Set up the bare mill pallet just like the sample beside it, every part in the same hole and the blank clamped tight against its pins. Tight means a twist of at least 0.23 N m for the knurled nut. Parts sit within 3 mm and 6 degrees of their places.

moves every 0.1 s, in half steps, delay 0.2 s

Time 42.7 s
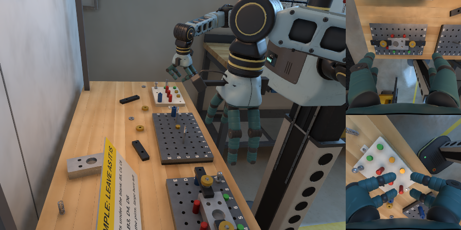C530 R520610519507599507581499441023t519480609i519520609m481520609r481480609e573539563 L536568350500600500481500598112t519566631i519434631m481434631r481566631e604521315

R504556541
R503534519
hold
hold
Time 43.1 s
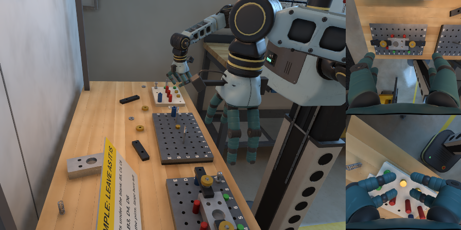C530 R521621529510599509570500429023t519480609i519520609m481520609r481480609e574539564 L536568350500600500481500598112t519566631i519434631m481434631r481566631e604521315

R503500500500500500500
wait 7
R502500499
hold
hold
R502504496
R500510494
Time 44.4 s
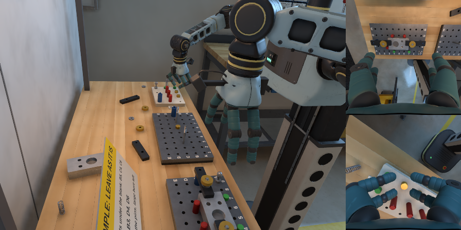C530 R521621529510599510570500429023t519480609i519520609m481520609r481480609e574539564 L536568350500600500481500598112t519566631i519434631m481434631r481566631e604521315

R502520493
R502526496
R503526497
R502522499
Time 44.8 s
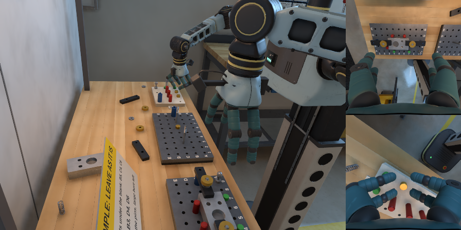C530 R520623528510599510570500429023t519480609i519520609m481520609r481480609e573540563 L536568350500600500481500598112t519566631i519434631m481434631r481566631e604521315

hold
hold
hold
Rt500505500i500495500m500495500r500505500
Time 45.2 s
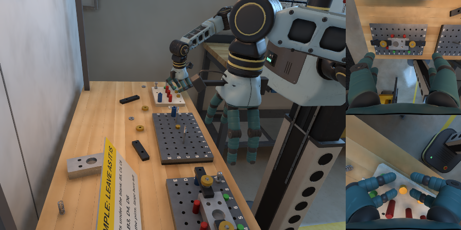C530 R520627528510599510570500429023t519480609i519520609m481520609r481480609e572541563 L536568350500600500481500598112t519566631i519434631m481434631r481566631e604521315

hold
Rt500505500i500495500
Rt500505500i500495500m500495500r500505500
Rt500505500i500495500m500495500r500505500
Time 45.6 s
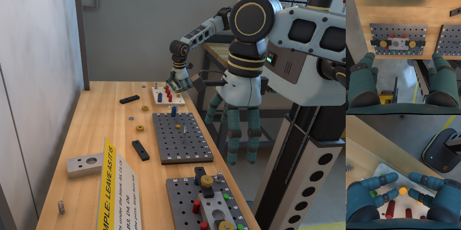C530 R520627528510599510570500429014t519485609i519515609m481515609r481485609e572541563 L536568350500600500481500598112t519566631i519434631m481434631r481566631e604521315

Rt500505500i500495500m500495500r500505500
Rt500505500i500495500m500501500r500499500
Rt500505500i500495500
Rt500505500i500495500
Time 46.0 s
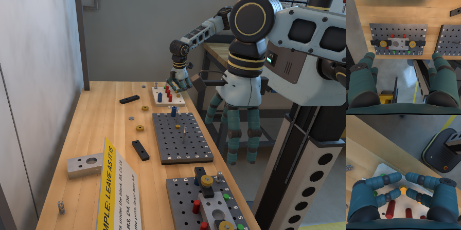C530 R520627528510599510570500429002t519491609i519510609m481512609r481487609e572541563 L536568350500600500481500598112t519566631i519434631m481434631r481566631e604521315

Rt500500499i500500499m500499499r500501499
Rt500500498i500499498m500496498r500504498
Rm500496499r500503499
Rt500502498i500497498m500495498r500505498
R502498499t500503499i500497498
Rt500501500i500498500m500498500r500503500
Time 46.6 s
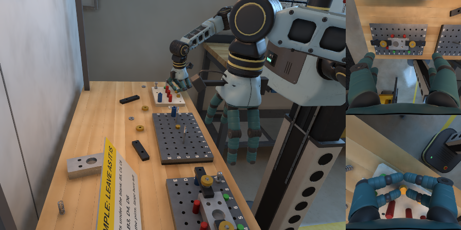C530 R520627528510599510570500429000t519494608i519507608m481512608r481488608e572541563 L536568350500600500481500598112t519566631i519434631m481434631r481566631e604521315

R500498500t500501500m500498499r500503499
R503496500
hold
R503494500
R503492500
R502488499
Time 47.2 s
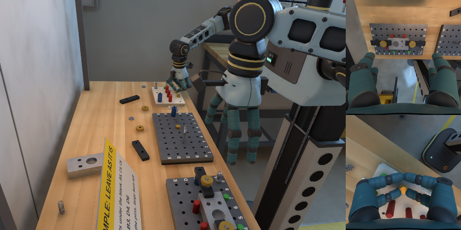C530 R520626528510599510570500429000t519494609i519507609m481512609r481488609e572541563 L536569350500600500481500598112t519566631i519434631m481434631r481566631e604521315

R502480499
R503470500
R503464500
R501464502
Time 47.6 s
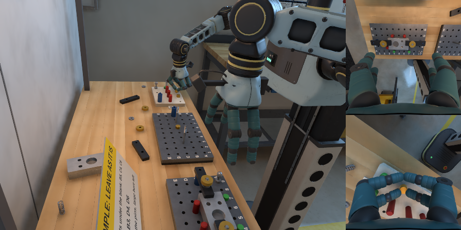C530 R520624528510599510570500429000t519494609i519507609m481512609r481488609e573540563 L536568350500600500481500598112t519566631i519434631m481434631r481566631e604521315

R501472502
hold
hold
hold
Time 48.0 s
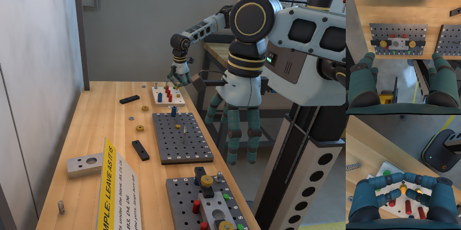C530 R520619528510599510570500429000t519494609i519507609m481512609r481488609e574539564 L536568350500600500481500598112t519566631i519434631m481434631r481566631e604521315

R502498499
hold
R502498496
R502490487
R504476470500496500500
R503452439500494500500
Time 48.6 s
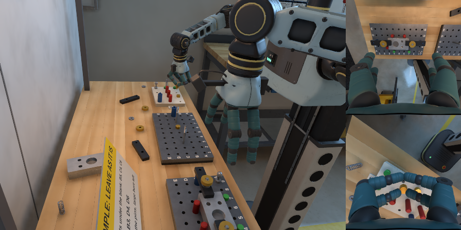C530 R520619528510599510570500429000t519494609i519507609m481512609r481488609e574539564 L536568350500600500481500598112t519566631i519434631m481434631r481566631e604521315

R504428407500490500500
R504414375500488500500e432514476
R505410356500484500500e409516462
R505424343500482500500e388520443
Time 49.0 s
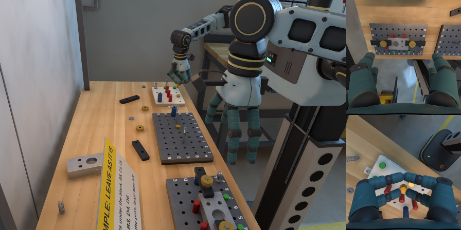C530 R521611518509599510573500431000t519494609i519507609m481512609r481488609e569540562 L536568350500600500481500598112t519566631i519434631m481434631r481566631e604521315

R507444339500482500500e378520428
R507466336500482500500
R510482336500482500500
R510492336499482498500
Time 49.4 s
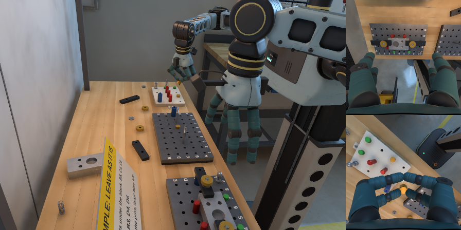C530 R521600494508599511578500438000t519494609i519507609m481512609r481488609e552543553 L536569350500600500481500598112t519566631i519434631m481434631r481566631e604520315

R510498336499484498500
R508502335497484500500
R507508336498482501500
R507522339498482501500
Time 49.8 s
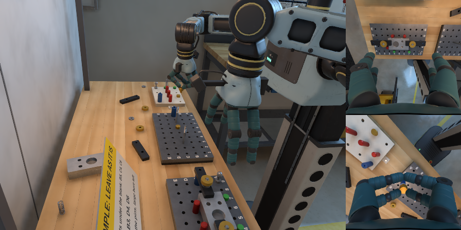C530 R522599472508599512583500445000t519494609i519507609m481512609r481488609e538547539 L536569350500600500481500598112t519566631i519434631m481434631r481566631e604521315

R507540346498484501500i500499499
R507562370496486501500
R506580397496490501500
R505588435
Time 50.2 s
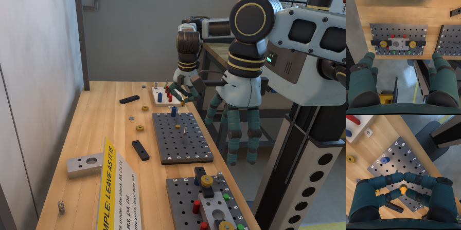C530 R522601447507599514588500453000t519494609i519507609m481512609r481488609e527550515 L536569350500600500481500598112t519566631i519434631m481434631r481566631e604521315

R504586465497496503500
R502570487
R500550497
R501530502
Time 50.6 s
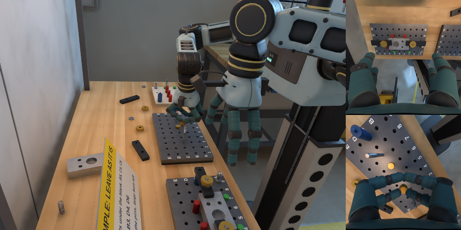C530 R523615433507599513590500457000t519494609i519507609m481512609r481488609e526557502 L536569350500600500481500598112t519566631i519434631m481434631r481566631e604521315

hold
hold
hold
hold
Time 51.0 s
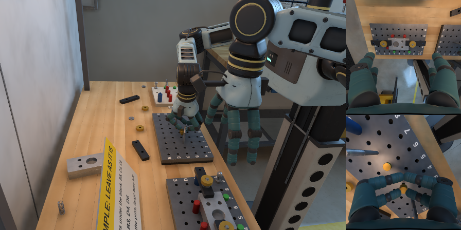C530 R523620432506599513590500457000t519494609i519507609m481512609r481488609e527559501 L536569350500600500481500598112t519566631i519434631m481434631r481566631e604521315

hold
hold
R501500504
hold
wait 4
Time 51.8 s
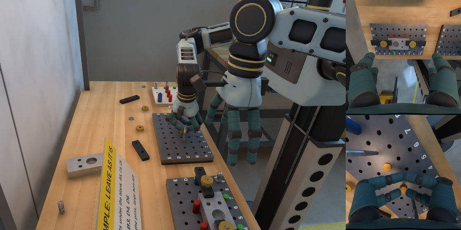C530 R523621433506599513590500457000t519494609i519507609m481512609r481488609e527559502 L536569350500600500481500598112t519566631i519434631m481434631r481566631e604521315

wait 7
R501500502
R502502499
R500504497
R500506497
R500508497
hold
R501506502
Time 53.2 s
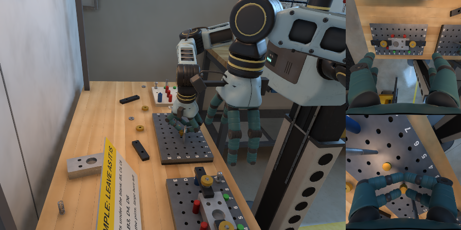C530 R522621432506599513590500457000t519494609i519507609m481512609r481488609e527559501 L536569350500600500481500598112t519566631i519434631m481434631r481566631e604521315

R503506503
hold
hold
hold
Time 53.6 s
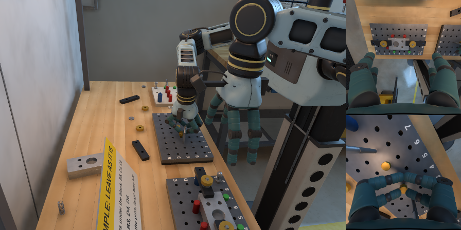C530 R522623432506599513590500457000t519494609i519507609m481512609r481488609e527560501 L536569350500600500481500598112t519566631i519434631m481434631r481566631e604521315

hold
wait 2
R501502502
R501506502
R501508502
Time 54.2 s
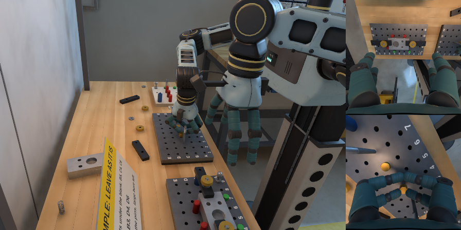C530 R522623432506599513590500457000t519494609i519507609m481512609r481488609e527560501 L536569350500600500481500598112t519566631i519434631m481434631r481566631e604521315

R503508503r500502499
R503506503t500498500i500501499m500500499r500500499
R501504504t500493500i500506500m500503500r500497500
R500502503t500489500i500510500m500505500r500494500
